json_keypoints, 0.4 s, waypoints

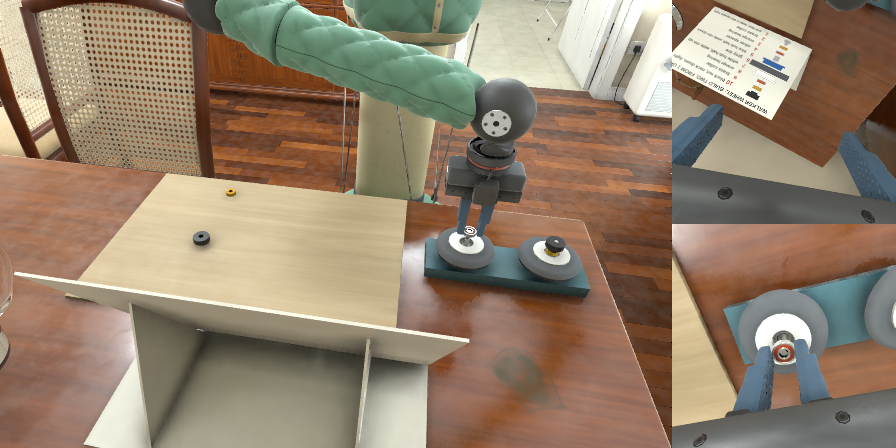R 818 65 92, 0 0 -100, 11 99 0, 21. L 934 77 512, 30 -33 -90, 5 94 -33, 110. Camera 1414 -126 578, -77 -5 -64, -7 100 1
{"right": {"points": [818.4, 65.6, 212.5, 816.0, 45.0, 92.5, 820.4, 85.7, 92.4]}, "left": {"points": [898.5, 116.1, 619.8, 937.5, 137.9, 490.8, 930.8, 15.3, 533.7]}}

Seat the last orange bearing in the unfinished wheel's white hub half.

{"right": {"points": [818.6, 65.7, 190.4, 815.4, 39.5, 70.4, 821.0, 91.2, 70.3]}, "left": {"points": [898.6, 115.8, 619.7, 937.6, 137.6, 490.8, 930.9, 15.0, 533.6]}}
